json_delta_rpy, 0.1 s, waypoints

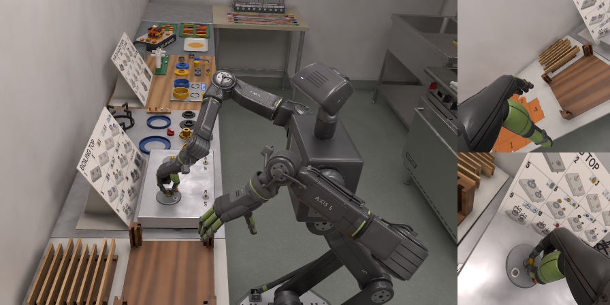R 514 -98 91, 0 0 -100, 98 -20 0, 4, tips 15 32 124, 16 58 125, 7 44 66, -10 40 58, -21 40 53. L 333 375 353, 0 0 -100, -100 0 0, 96, tips 15 12 123, 21 -106 124, 4 -106 125, -13 -107 122, -28 -104 102. Base. Camera 410 1112 1060, -7 -83 -55, -100 5 5

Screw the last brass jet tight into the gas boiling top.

{"right": {"position": {"x": 0.8, "y": -2.0, "z": 0.9}, "rotation": {"roll": -0.5, "pitch": 0.0, "yaw": -38.6}, "grip": 0.00, "thumb": {"thumb_x": 1.2, "thumb_y": 16.0, "thumb_z": -5.7}, "index": {"index_x": 2.0, "index_y": -12.0, "index_z": -4.0}, "middle": {"middle_x": 0.0, "middle_y": 0.0, "middle_z": -3.0}, "ring": {"ring_x": 0.0, "ring_y": 1.0, "ring_z": -2.0}, "little": {"little_x": 0.1, "little_y": 0.6, "little_z": -0.9}}, "left": {"position": {"x": 0.0, "y": -0.4, "z": 0.1}, "rotation": {"roll": 0.1, "pitch": -0.1, "yaw": 0.0}}, "base": {"forward": 0.0, "left": 0.1, "turn_left": 0.0}}
